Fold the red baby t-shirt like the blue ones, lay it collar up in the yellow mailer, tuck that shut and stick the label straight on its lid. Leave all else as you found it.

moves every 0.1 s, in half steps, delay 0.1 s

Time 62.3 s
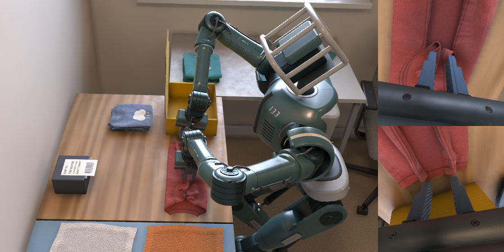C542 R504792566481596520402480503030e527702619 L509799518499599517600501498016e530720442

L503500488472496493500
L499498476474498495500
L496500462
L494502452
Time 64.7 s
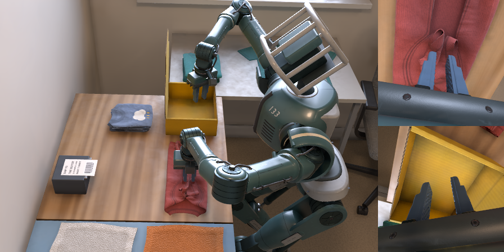C542 R518768600495600502422497437030e559710663 L509796515500600510600500499016e530718442

R516482563498468494500 L503500513
R516482563500468493500 L503500513
R517484558500470493500 L501500512
R510492536499482496500 L500500507
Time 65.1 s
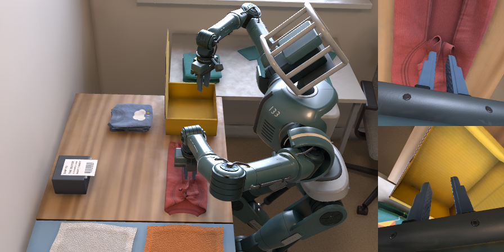C542 R522764613500600500439499421030e570719671 L509796517500600510600500499016e529718444

Le500492503
hold
hold
L501510502
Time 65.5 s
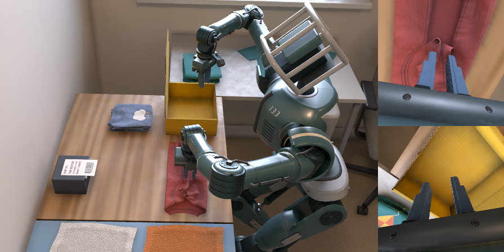C542 R522764614500600500441500419030e571719671 L509796518500600510600500499016e529717445

L501520502501500502500
L500524500
L500522500
L498522501
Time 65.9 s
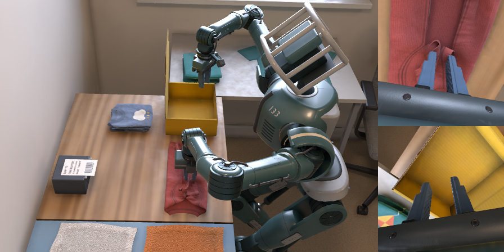C542 R522764614500600500441500419030e571719671 L509801518500599510600500499016e528719445

L500522500
L500514500
L500504500
hold
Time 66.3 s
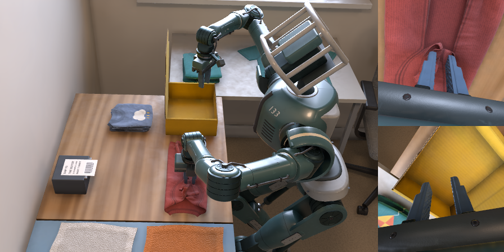C542 R522764614500600500441500419030e571719671 L509803518500599510600500499016e527721445

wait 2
L500504500
L500506500
L500506500
L500504500
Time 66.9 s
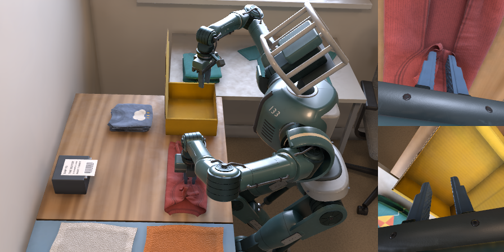C542 R522764614500600500441500419030e571719671 L509804518500599510600500499016e527721445

L500506500
L500506500
L500506500
hold
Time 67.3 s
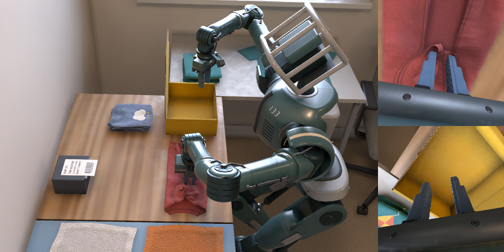C542 R522764614500600500441500419030e571719671 L509805518500599510600500499016e527722446

L500504500
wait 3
L499486498
R500498500 L500472497502502499500
L500464497
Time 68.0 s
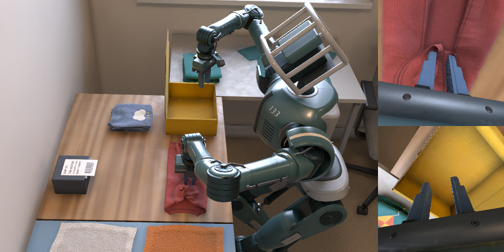C542 R522764614500600500441500419030e571719671 L509803518500599510600500499016e527721445

L501464494
L497472482
L494486469
L492492463
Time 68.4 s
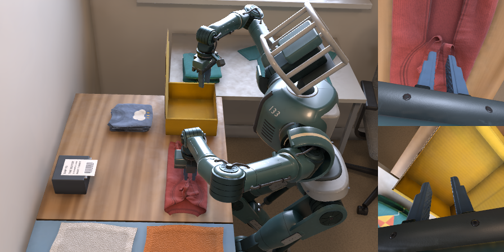C542 R522764614500600500441500419030e571719671 L509797515500599511600500498016e531719441

L493494465
L496496478
L498500491
L499500498
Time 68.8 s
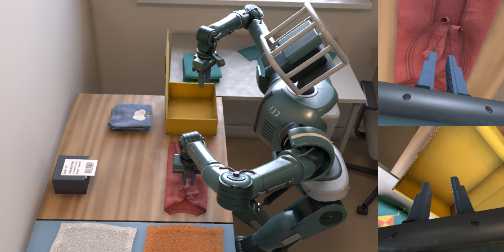C542 R522764614500600500441500419030e571719671 L508796509500599511600500498016e533719437

hold
L500502500
L498508497
L496518491499500498500
L494522489
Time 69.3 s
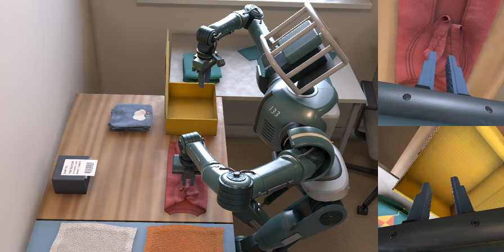C542 R522764614500600500441500419030e571719671 L507797509500599511600500498016e533720437

L494522489
L496520491
L496518491e500502500
L495512494
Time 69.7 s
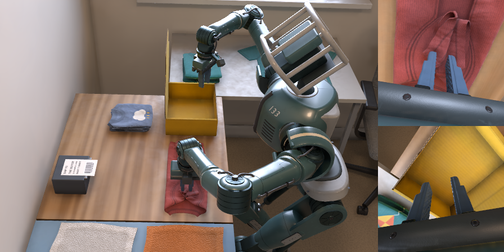C542 R522764614500600500441500419030e571719671 L506802507501599511600499498016e533722436

L498504497498498501500
hold
L501500502500500500500
hold
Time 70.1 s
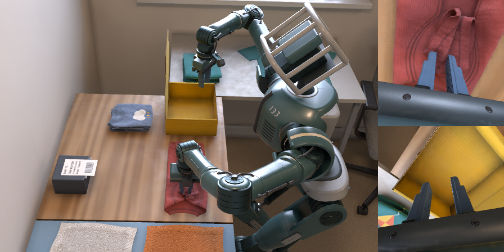C542 R522764614500600500441500419030e571719671 L506803506501599510600500499016e533722436

L500502500
L500504500
L500506500
L500506500
L500506500
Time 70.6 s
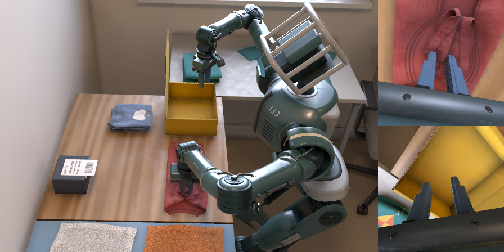C542 R522764614500600500441500419030e571719671 L506804506501599510600500499016e533722436

hold
L500504500
L500506500
L500506500
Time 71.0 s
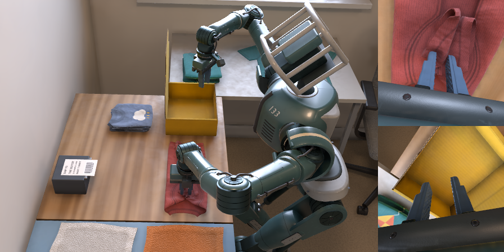C542 R522764614500600500441500419030e571719671 L506805506501599510600500499016e533723436

L500506500
hold
hold
hold
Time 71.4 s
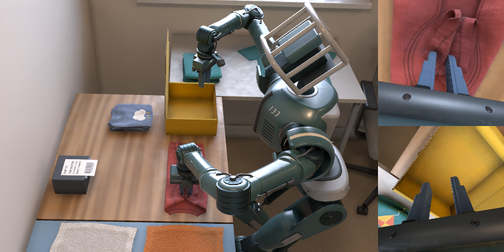C542 R522764614500600500441500419030e571719671 L506805506500599510600500499016e533723436

L501482504500496500504
L500464507499490498500
L500454510500488500500
L500456513500488500512
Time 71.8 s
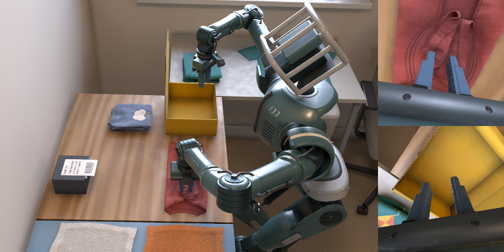C542 R522764614500600500441500419030e571719671 L506799507500599510600499504020e533720437

L501470522500480500500
L501482532501470502500
L500490536501466502500
L500490536501468502500
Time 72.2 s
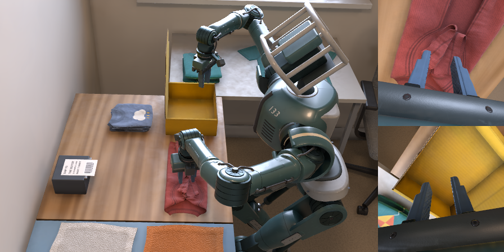C542 R522764614500600500441500419030e571719671 L506794513498599510597500523032e531717441

L500490536501468502500e486480531
L500488536502466503500
L500488536501466504500
L501490534500466503500
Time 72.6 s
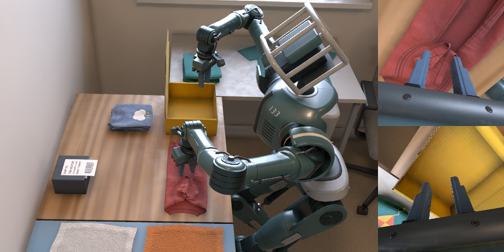C542 R522764614500600500441500419030e571719671 L506792521493599510589502546032e528713447

L501490534501466502500
L500490536501466502500
L500490536502468503500
L501490534502468503500
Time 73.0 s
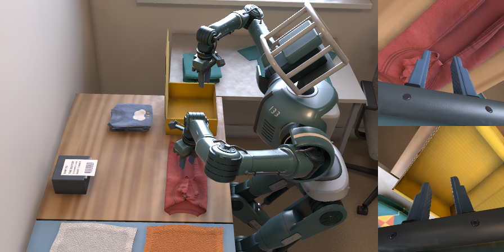C542 R522764614500600500441500419030e571719671 L506790528489599508574503567032e526710455

L501488534501466502500
L501490537500466503500
L501500544502468503500e490484553
L500512550504468502500
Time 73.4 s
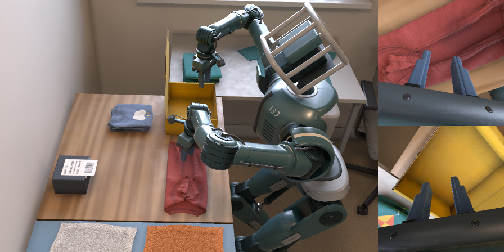C542 R522764614500600500441500419030e571719671 L506788536486599505556504583032e524707464

L498518554504466502500
L498518554502466503500
L500516556502468503500
L498516554504468502500
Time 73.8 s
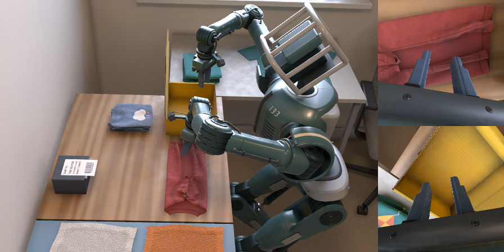C542 R522764614500600500441500419030e571719671 L505792548483598503534503594032e521708478

L498516554505468504500
L498516554505468504500
L500516556504468502500
L500516550504470502500
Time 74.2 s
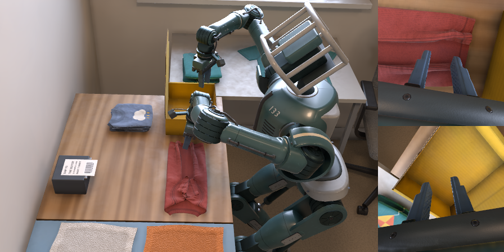C542 R522764614500600500441500419030e571719671 L505795560481598501510501599032e520710491

L500510530502480503500
L500504510
hold
hold
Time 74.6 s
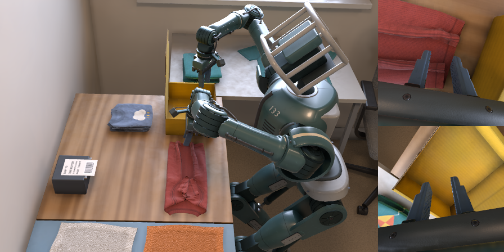C542 R522764614500600500441500419030e571719671 L505797564479598501501500600032e520711496

L500514500
L498528501
L498534501499502498500
L498530501
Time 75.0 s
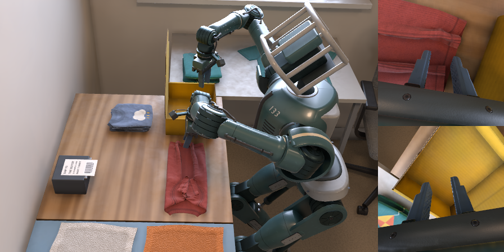C542 R522764614500600500441500419030e571719671 L505801564480598500502500600032e519714497

L500520500
hold
hold
hold
L500502500
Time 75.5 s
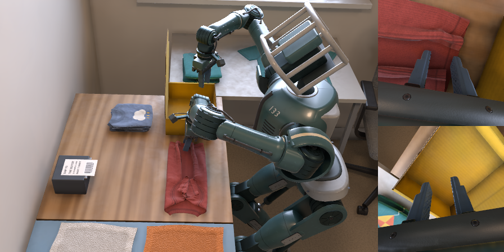C542 R522764614500600500441500419030e571719671 L505804564480598500502500600032e519715498

L500504500
L500506500
L500506500
L500506500
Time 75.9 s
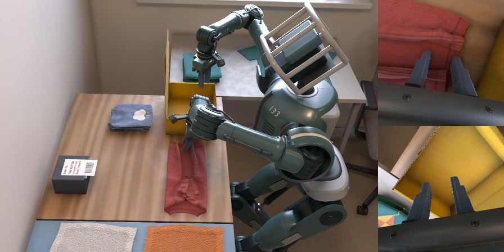C542 R522764614500600500441500419030e571719671 L505805564480598500502500600032e519716498

L500506500
L500506500
L500506500
L500506500
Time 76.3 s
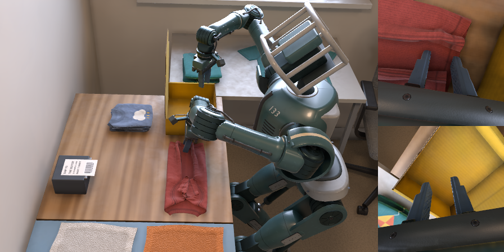C542 R522764614500600500441500419030e571719671 L505806564480598500502500600032e519716498

L500508500
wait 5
L500508500500500500496
L500506497
L500506497500500500492
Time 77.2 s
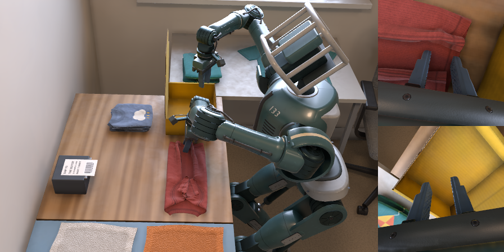C542 R522764614500600500441500419030e571719671 L505806564479598501502500600028e519716498

L501506494
L501506494500500500496
L500506493
L500506493499500498496
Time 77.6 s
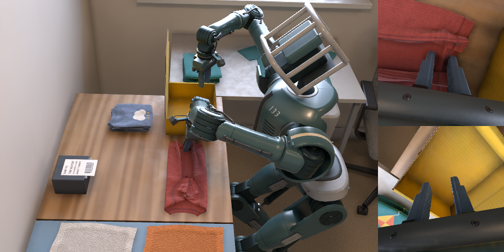C542 R522764614500600500441500419030e571719671 L505806563479598501502499600020e518716497

L500506493
L501506494499500498496
L500506493
L500506493498500501497
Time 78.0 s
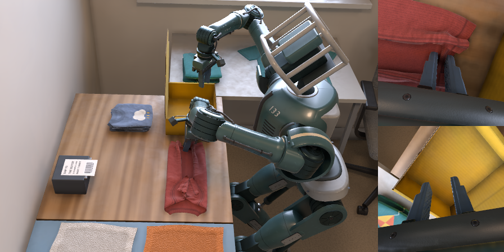C542 R522764614500600500441500419030e571719671 L505806562480598501502499600013e518716496

hold
L501506494500500500497
L501506492
hold
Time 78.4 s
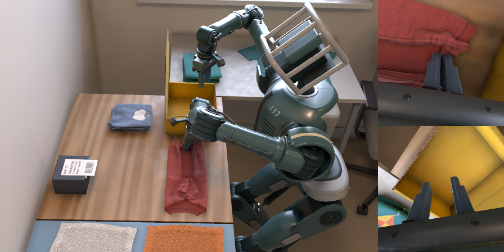C542 R522764614500600500441500419030e571719671 L505806561479598501502499600005e518716496

L501506494
L501506494
hold
L499506496
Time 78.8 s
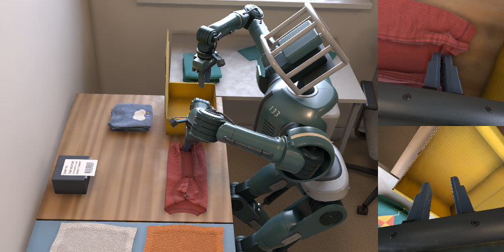C542 R522764614500600500441500419030e571719671 L505806561479598501502499600005e518716495

hold
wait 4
L500482490
L499462483503498498500
L499450478505500496500
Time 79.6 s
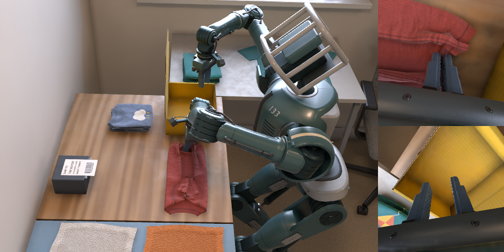C542 R522764614500600500441500419030e571719671 L505802559480598502502498600005e519713492

L500452477506502498500
L500454477506502498500
L501456474508500497500
L500458470508500497500
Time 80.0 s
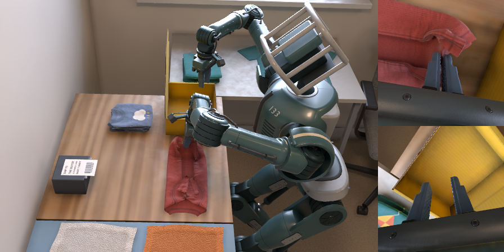C542 R522764614500600500441500419030e571719671 L505792554482598507503493600005e520708482

L500460470506502498500
L500462467506502498500
L500464464508500497500
L499468463508500497500
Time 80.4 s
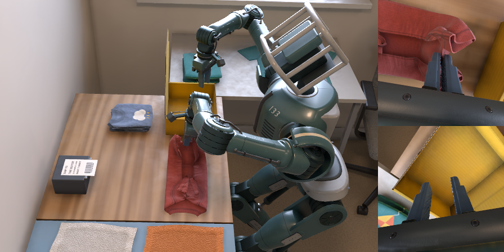C542 R522764614500600500441500419030e571719671 L505784547484598512503488599005e523706470

L499470463506502498500
L500474460506502498500
L498478458506502498500
L500482457508500497500e523498445
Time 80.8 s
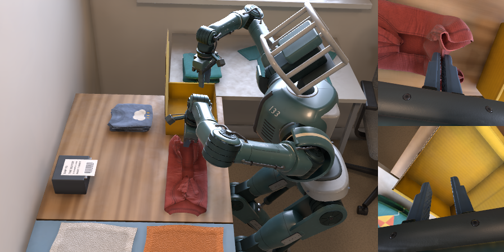C542 R522764614500600500441500419030e571719671 L505778539485597517504483598005e526705458

L500484457508500497500
L500488457506502498500
L499492456506502498500
L500494454510502497500
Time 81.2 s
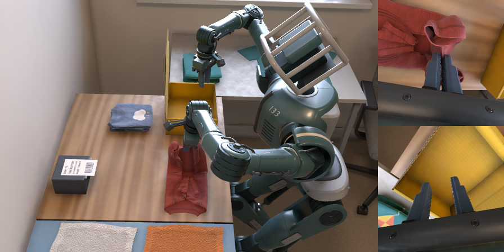C542 R522764614500600500441500419030e571719671 L505775529487596523505478597005e532707447

L500498457512500496500
L501500474
L500500493502500499500
L500500500
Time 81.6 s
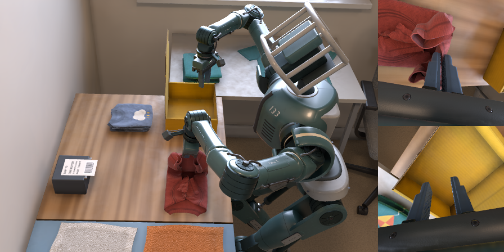C542 R522764614500600500441500419030e571719671 L505775524489595528505472596005e536710439

hold
hold
hold
hold
